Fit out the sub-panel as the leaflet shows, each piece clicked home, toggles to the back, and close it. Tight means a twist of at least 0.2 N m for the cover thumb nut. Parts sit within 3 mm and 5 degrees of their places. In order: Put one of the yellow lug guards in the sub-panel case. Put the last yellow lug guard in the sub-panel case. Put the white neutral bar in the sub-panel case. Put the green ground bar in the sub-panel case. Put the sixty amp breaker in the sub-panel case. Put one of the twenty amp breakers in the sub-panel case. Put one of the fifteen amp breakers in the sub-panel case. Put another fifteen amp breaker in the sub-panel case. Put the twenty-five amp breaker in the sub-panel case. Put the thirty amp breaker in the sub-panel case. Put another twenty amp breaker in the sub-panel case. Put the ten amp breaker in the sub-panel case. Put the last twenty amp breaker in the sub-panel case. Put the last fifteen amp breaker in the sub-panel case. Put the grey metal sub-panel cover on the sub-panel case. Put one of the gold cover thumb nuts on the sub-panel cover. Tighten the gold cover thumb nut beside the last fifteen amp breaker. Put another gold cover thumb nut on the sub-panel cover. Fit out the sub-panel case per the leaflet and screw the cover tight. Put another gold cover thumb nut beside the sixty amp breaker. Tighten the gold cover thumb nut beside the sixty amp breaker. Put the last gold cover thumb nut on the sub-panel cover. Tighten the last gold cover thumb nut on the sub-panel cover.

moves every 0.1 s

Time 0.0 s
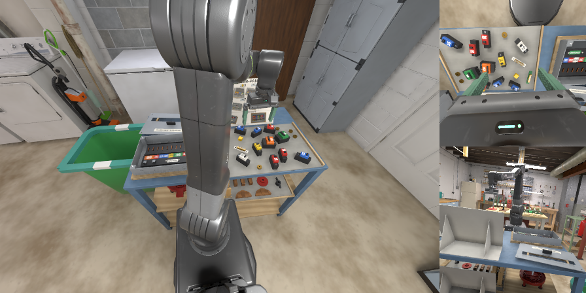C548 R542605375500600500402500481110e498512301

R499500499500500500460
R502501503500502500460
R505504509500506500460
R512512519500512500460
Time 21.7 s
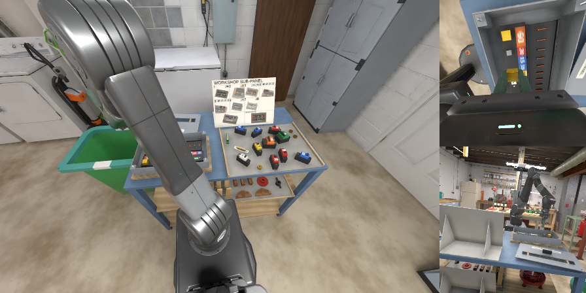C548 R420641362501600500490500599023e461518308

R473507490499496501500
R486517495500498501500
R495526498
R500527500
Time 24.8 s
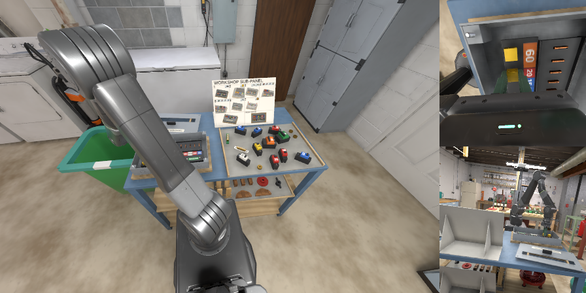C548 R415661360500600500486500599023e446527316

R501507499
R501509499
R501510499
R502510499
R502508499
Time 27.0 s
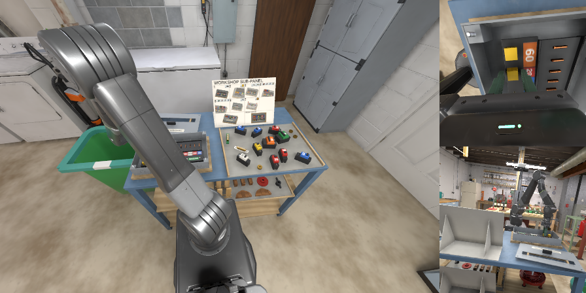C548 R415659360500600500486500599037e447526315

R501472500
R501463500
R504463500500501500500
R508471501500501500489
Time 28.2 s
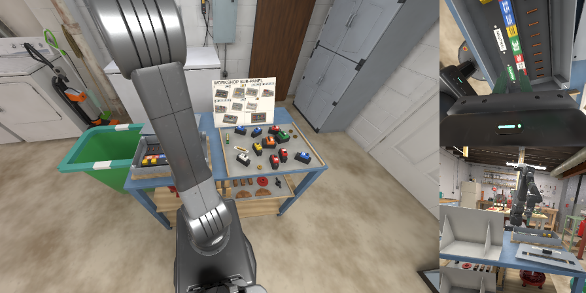C548 R459642370499600499508501600026e474516309

R563500514500509499500
R563500514500508499500
R563500513501508499500
R562500513501509499500
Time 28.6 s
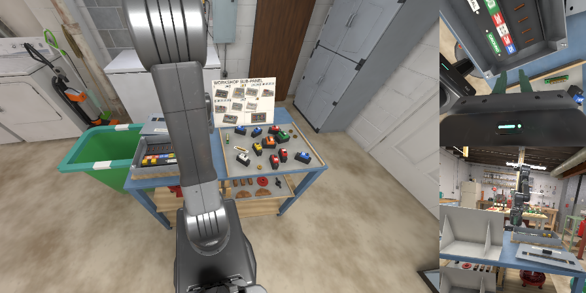C548 R486642377499600500521500598026e483515313

R562499514500509499500
R563500514500509498500
R563500514500509498500
R561500514500508499500
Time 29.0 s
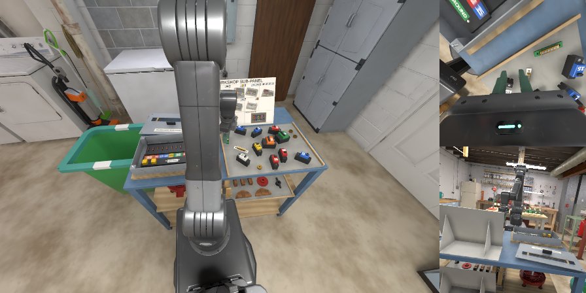C548 R513642383499600500534501594026e492517319

R556501513500507499500
R548505511500507499500
R534513507500505499500
R521520504500503499500
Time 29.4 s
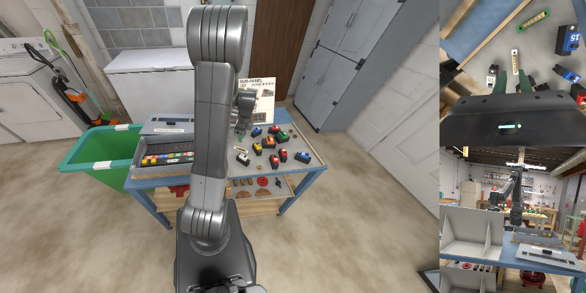C548 R531646387500600499542501591026e501521327

R509516502
R502509501
R499503499
hold
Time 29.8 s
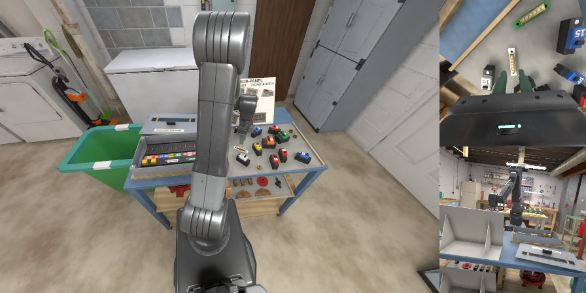C548 R532650388500600499543501590026e503524332

hold
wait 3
R498499499
hold
hold
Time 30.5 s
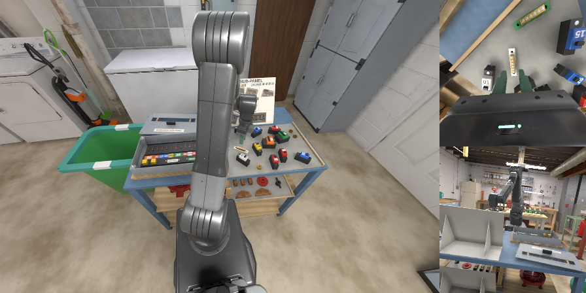C548 R532649388500600499543500590026e502524331

hold
R500506499
R500514499
R500522499
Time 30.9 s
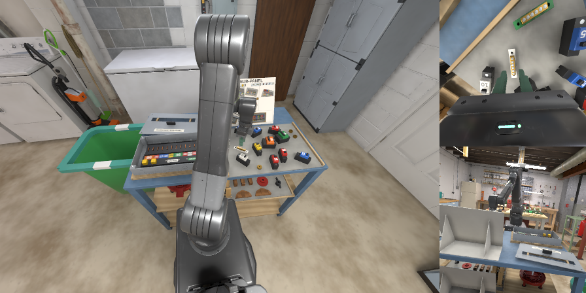C548 R532654388500600499543500590026e503525334

R500526499
R500527499
R500524499
R499515499
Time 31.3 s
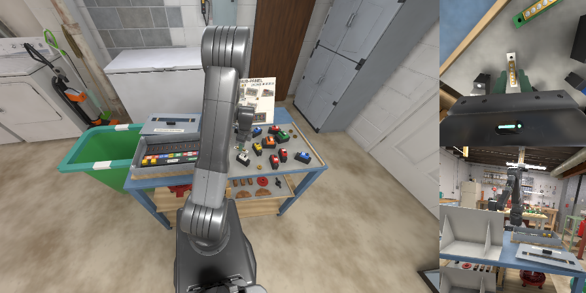C548 R532665388500600499543501590026e505530342

R499506499
hold
hold
R500499499501500500475
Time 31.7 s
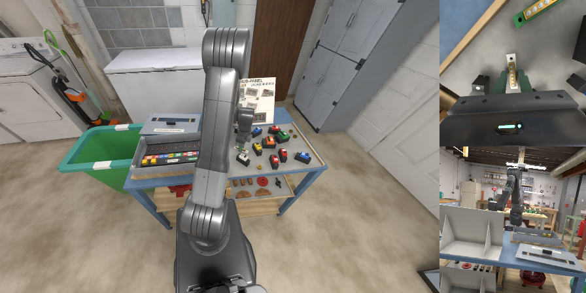C548 R532666388500600500543500590026e505531343

hold
R499499499500500500500
hold
hold
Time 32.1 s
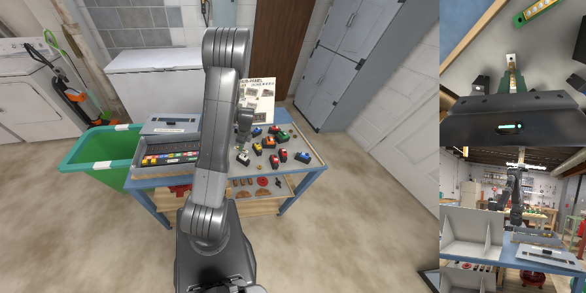C548 R532666388500600500543500590011e505531343

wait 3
R500493499
R500484499
R500471499
R500461499
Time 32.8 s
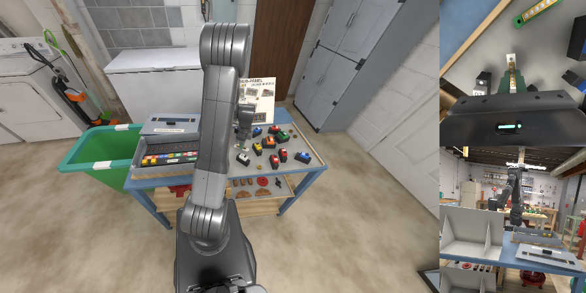C548 R532659388500600500543500590011e504527338

R499457499
R498458499
R494467498500499500500
R487478496500498500500
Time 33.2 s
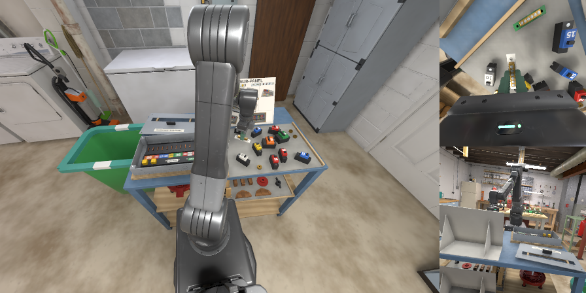C548 R531642388500600500542500591011e501521326

R474489493500495500500
R460496489500493500500
R448499486500491500500
R442499485500490500500
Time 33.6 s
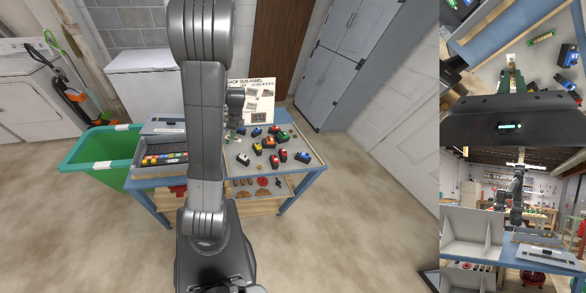C548 R515639383501600500533500594011e494517319

R439499484500490501500
R438499483500489501500
R438499483500489501500
R438500484500489501500
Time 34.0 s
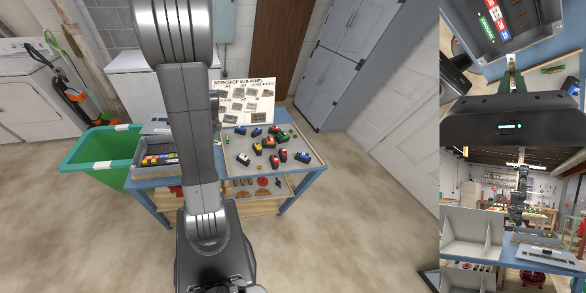C548 R488639376501600500517500599011e485515311

R439500484500489501500
R439500484499490501500
R438499485500490501500
R439499485500489501500
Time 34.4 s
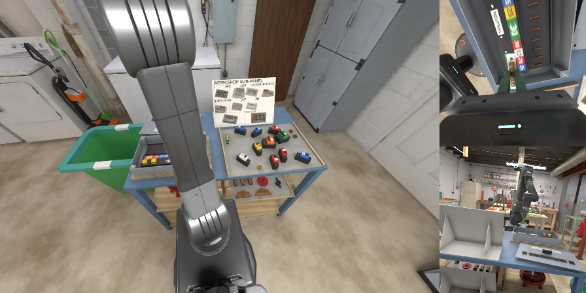C548 R461639369501600500501500600011e478514306

R444500485500490501500
R451501488500492501500
R465505492499494501500
R478512495499496501500
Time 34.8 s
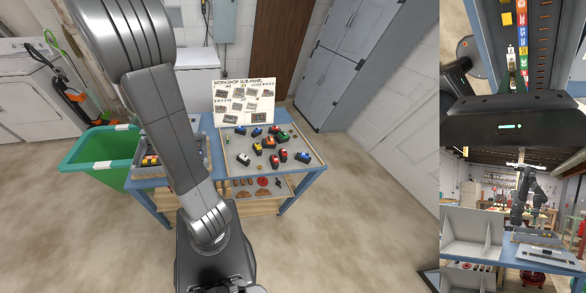C548 R441640364501600500488500599011e470516306

R490521497
R497527499
R500528500
R501525500
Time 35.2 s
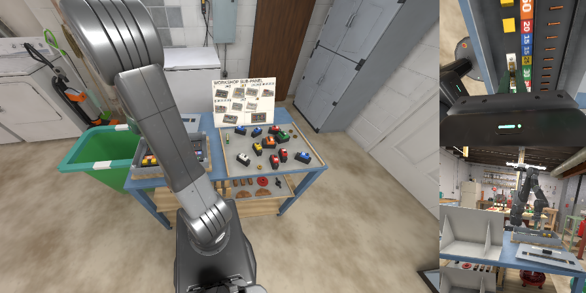C548 R438651363500600499487501599011e463519312

R501515499
R501506499
hold
hold
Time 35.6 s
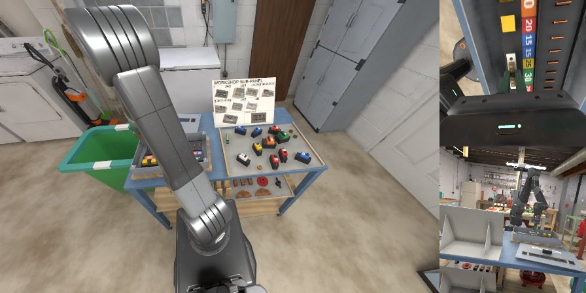C548 R438656363500600500487500599011e460521315

hold
hold
hold
R502499500
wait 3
R500503500
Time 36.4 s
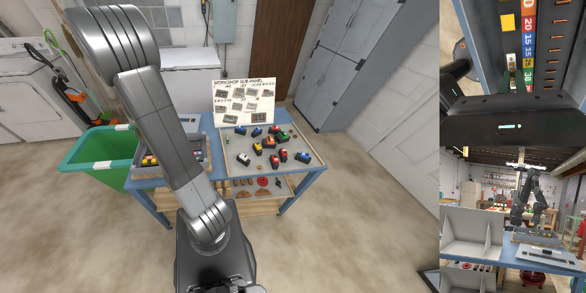C548 R438656363500600500487500599011e460521315

R500507500
R501508500
R501506499
hold
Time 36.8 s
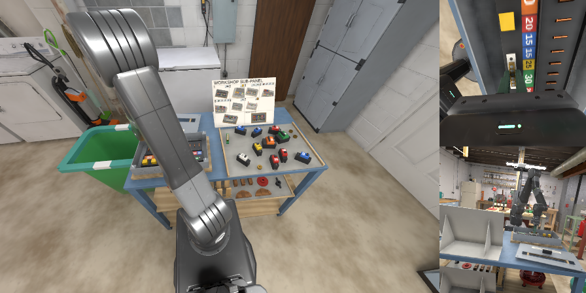C548 R438659363500600500487500599011e458522317

hold
hold
R501502500
R501505500
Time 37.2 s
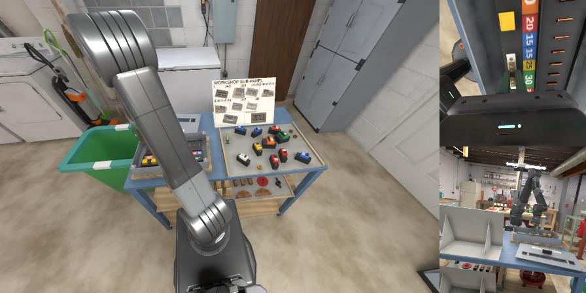C548 R438659363500600500487500599011e458523318

R501507500
R501510500
R501512500
R501512499
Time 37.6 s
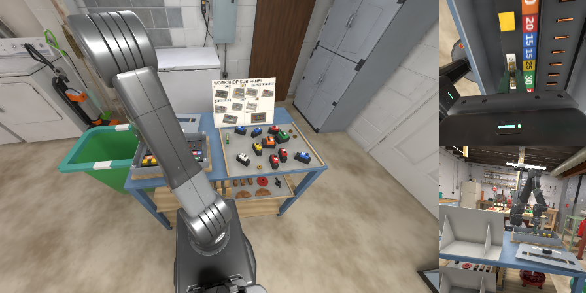C548 R438660364500600500487500599011e457523319

hold
R501510499
R501505499
R501500500
R501498500
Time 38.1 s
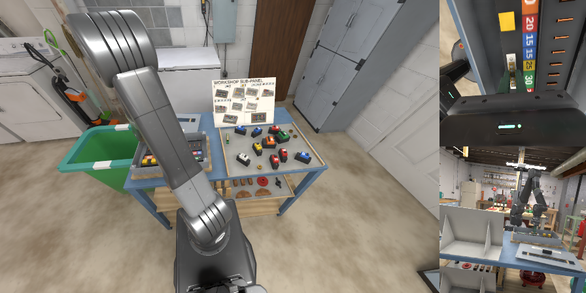C548 R438659363500600500487500599011e458523318

R501497500
hold
hold
R501498500
R501500500500500500514
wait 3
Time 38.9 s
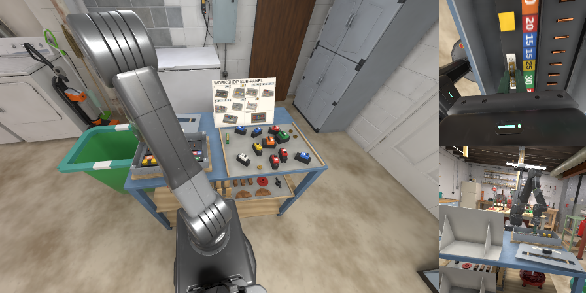C548 R438660363500600500487500599011e458523318

hold
R501500499
hold
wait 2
R500493500
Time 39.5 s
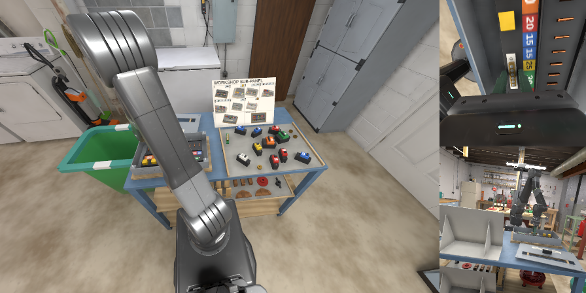C548 R438660363500600500487500599025e458523318

R501484500
R501472499
R501464499
R504467501500498500500
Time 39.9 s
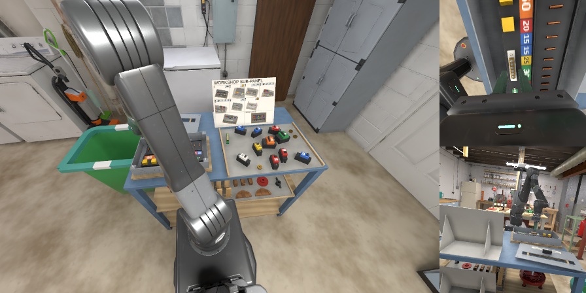C548 R438649363500600500487500599025e465518311

R509475505500495500500
R520486512500490500500
R531495519500484500500
R542499526500478500500
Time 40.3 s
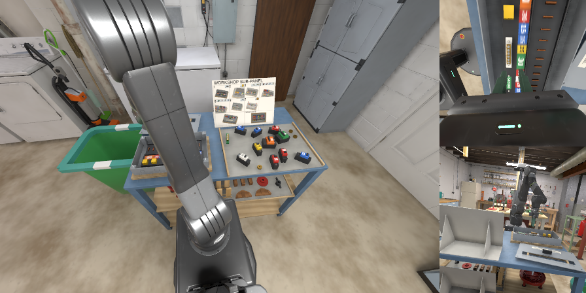C548 R446642368500600500472500596025e471516309

R550500531500474499500
R554500533500472499500
R554500533500471500500
R554500533500471500500
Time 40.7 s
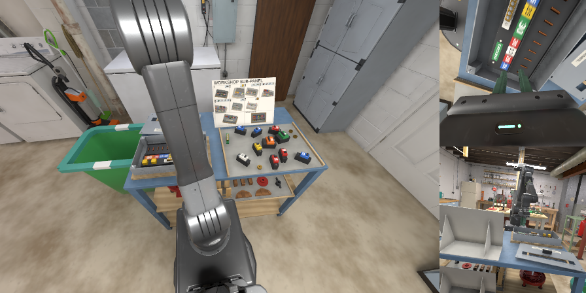C548 R469642383499600500435500576025e477518318

R554500534501471499500
R554500534501471499500
R554500533500471499500
R553500533500471499500
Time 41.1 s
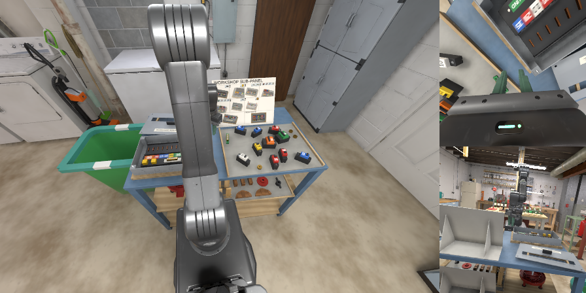C548 R492642398500600500409500541025e485522329

R551501531501473499500
R543505526501478500500
R532511520500483500500
R519517512500489499500
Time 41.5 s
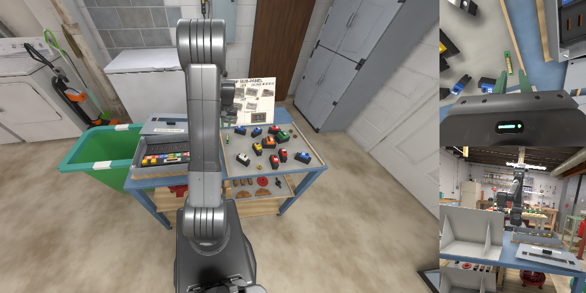C548 R510644410499600500400499508025e493528340

R508519505501495499500
R502511500
R500503499
hold
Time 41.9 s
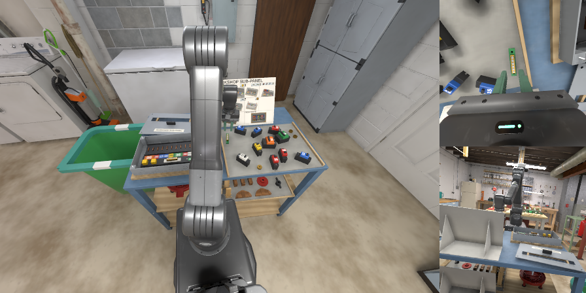C548 R513650411500600500400500503025e494530343

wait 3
R499499499
hold
R499499499
hold
hold
R500506499
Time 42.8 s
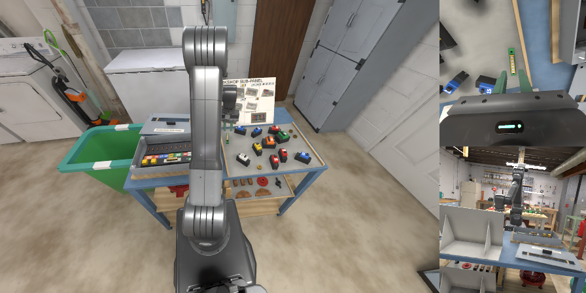C548 R513650411500600500400500504025e494530343

R500514499
R500522499
R500526499
R500526499
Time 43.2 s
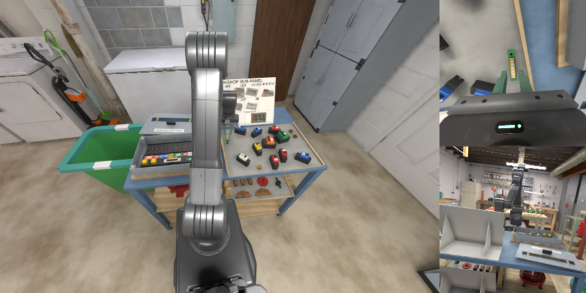C548 R513659411500600500400500504025e494534349

R500523499
R500515498
R500506499
R499501499
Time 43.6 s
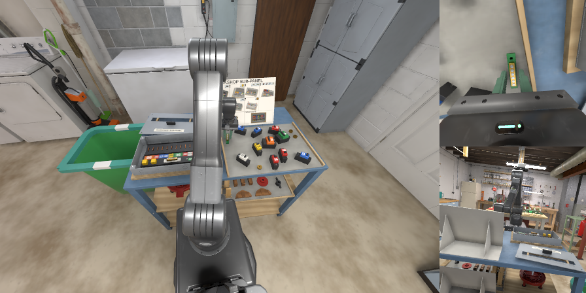C548 R513666411500600500400500504025e494538352

hold
R500499499500499500475
R500499499
hold
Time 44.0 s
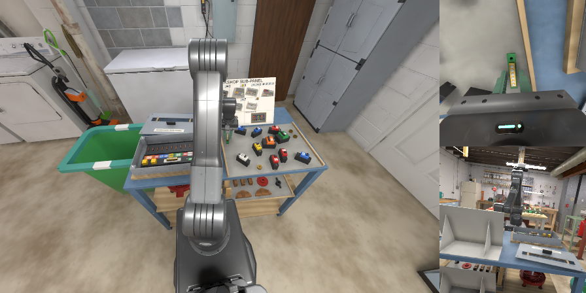C548 R513666411500600500400500503015e494538353

hold
hold
hold
R500493499
R500484499
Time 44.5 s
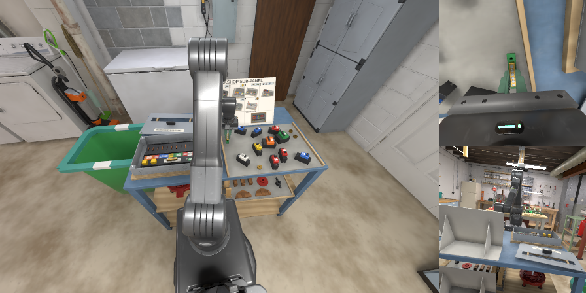C548 R513664411500600500400500503011e494537352

R500471499
R499461499
R499457499
R499458499500501500500
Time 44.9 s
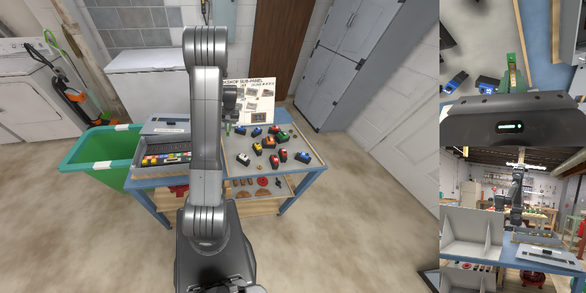C548 R513647411500600501400500503011e494530343

R496467496499504500500
R490478490499508500500
R480489481500516500500
R470496471500525500500
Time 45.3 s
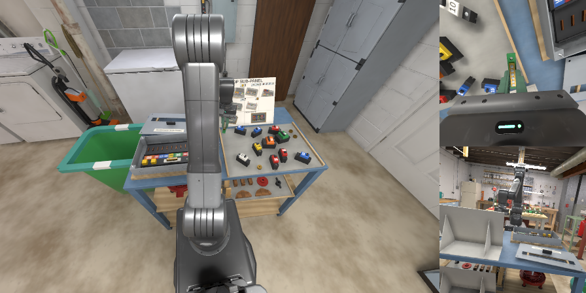C548 R506640405500600500402500522011e491525335

R461498463500532500500
R455499459500537500500
R453499457500539500500
R453499456500539500500
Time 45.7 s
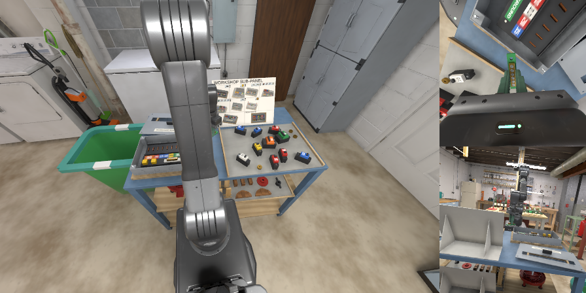C548 R487639387501600500429500571011e485518321

R454499456500539501500
R456500458500538501500
R462500464500533501500
R469502471500526500500
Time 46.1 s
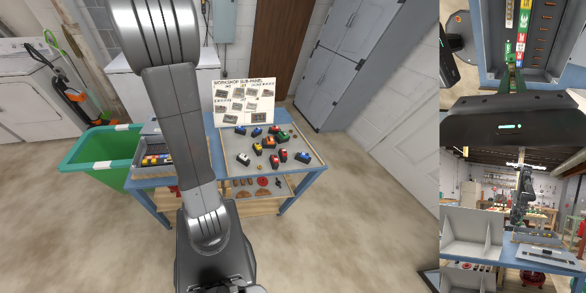C548 R469639371501600500474500597011e480514308

R480510481499517500500
R490518490499509501500
R496526497
R499529499
